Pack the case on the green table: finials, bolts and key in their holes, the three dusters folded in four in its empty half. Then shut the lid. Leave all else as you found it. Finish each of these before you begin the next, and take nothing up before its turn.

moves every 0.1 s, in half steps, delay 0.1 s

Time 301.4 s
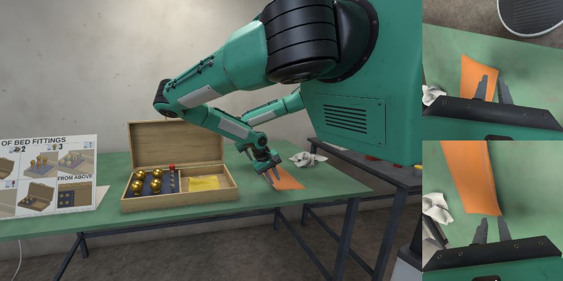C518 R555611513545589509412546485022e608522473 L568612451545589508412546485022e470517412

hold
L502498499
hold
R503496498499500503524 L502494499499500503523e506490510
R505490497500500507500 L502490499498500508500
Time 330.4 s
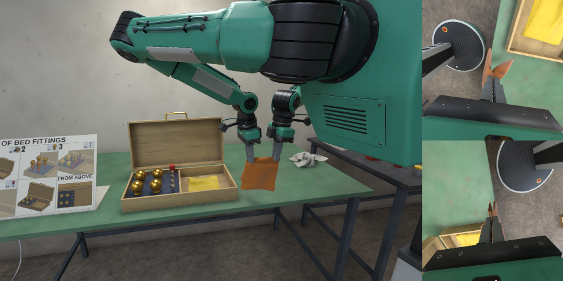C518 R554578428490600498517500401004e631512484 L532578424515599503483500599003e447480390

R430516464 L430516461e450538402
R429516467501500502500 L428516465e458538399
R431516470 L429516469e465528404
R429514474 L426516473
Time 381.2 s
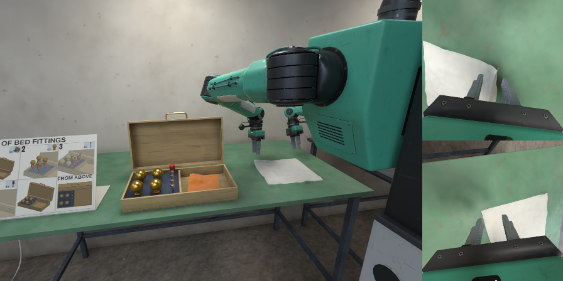C518 R622605538504594465509465407041e689525498 L562605520502599488476512596040e501511464

R494466513524520501500 L510464451515480505500e471460488
R492468510522524501500 L513468449512476504500e480462491
R487474506519526500500 L516474447508474502500
R486482504515528498500 L517480449506472501500
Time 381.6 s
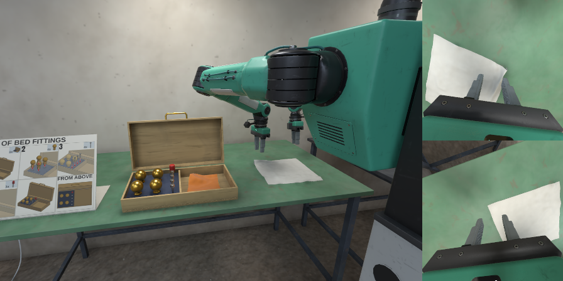C518 R621598541500598481495481402041e695521498 L564599510500600498461502592040e495503461

R483486499511530498500 L516488447503470501500
R481488496508530497500 L519490448500468500500
R482490495508532497500e489494505 L519492448499468498500e502494499
R482492495508532497500e489492505 L520492449500468500500
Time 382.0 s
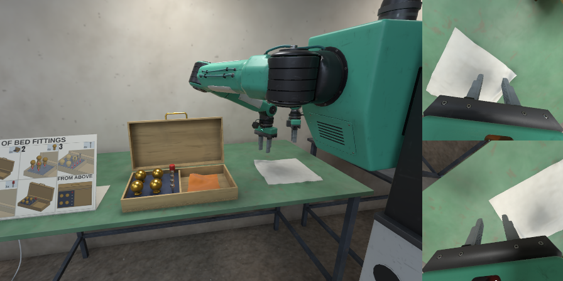C518 R617596541499599488473488404041e695520498 L568596499500600500442500581040e493501460

R482492495506532498500e490494504 L519492448500468500500
R482492495506530498500 L519492448500468500500
R482490495508530497500 L519492448500468500500
R482490495508532497500 L519492448500470500500
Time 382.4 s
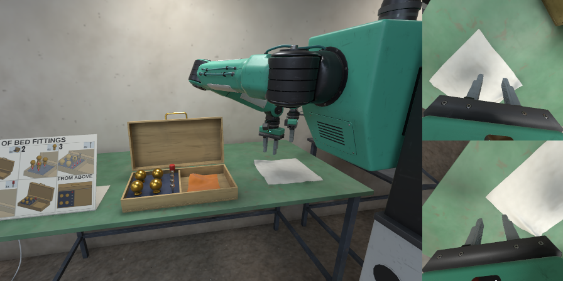C518 R614595541498600493452493412041e694518498 L572595489500600500425500566040e493500460

R482492495506532498500 L521494451499470498500
R481492493506532498500 L522494456499470498500
R477496491506532498500 L524496459500470500500
R474498488503532498500 L525498465500470500500e515504509
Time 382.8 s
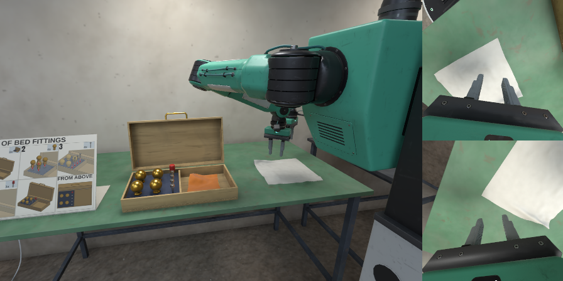C518 R610594540499600498433498426041e692518499 L577593479500600500412500548040e494501461

R472502485502530499500e471504507 L528502470500470500500e522506512
R469502484502530499500e474502504 L528504477500472500500
R468504483503532501500e474504504 L532506482500474500500
R466508479501532502500 L533508484500474500500
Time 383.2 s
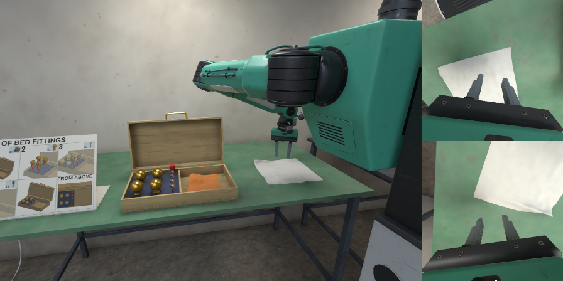C518 R604594537500600500418500443041e687519500 L582594474500600500404500528040e499503464

R466506479500532500500 L532506487500472500500
R464506480500532500500 L532506487501472497500
R464506480500532500500 L532508487501474497500
R466508479501532502500 L531508485500474500500
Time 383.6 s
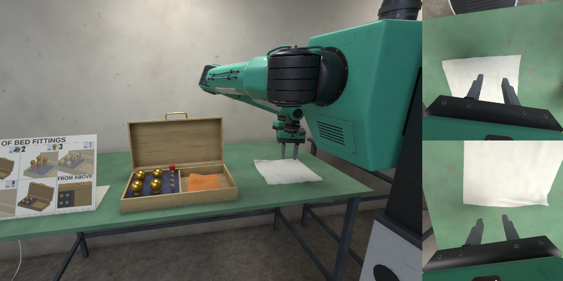C518 R597596533500600500407500464041e682521501 L589596472500600500400500509040e504506466

R469506481501528502500 L527506487501476502500
R473504484500526500500 L526506488500478500500
R477502486502520499500 L522504491502482499500
R482502490502514499500 L515502493502488499500
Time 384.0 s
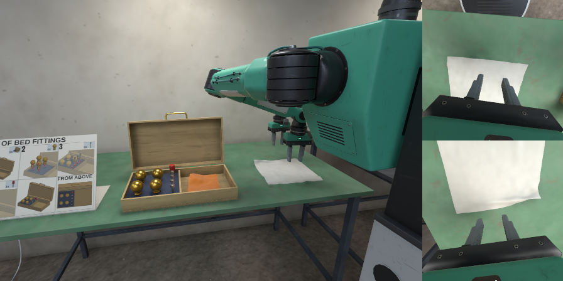C518 R590597530500600499401500483041e677523501 L595598470500600500400500492040e509509468

R491500494500508500500e487500501 L507500496500494500500
Re496496500
L501498497
hold
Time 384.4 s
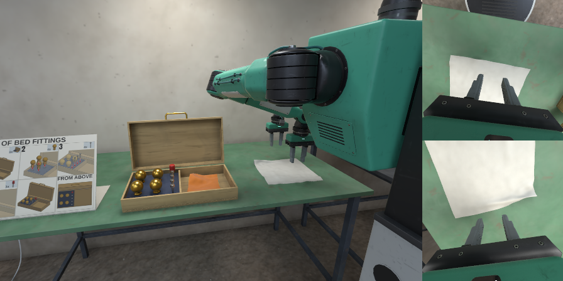C518 R589598529500600500401500488041e676523501 L596598469500600500401500488040e510510468

L501500497
L499508498
L500518500e503508501
L503530501e508514502
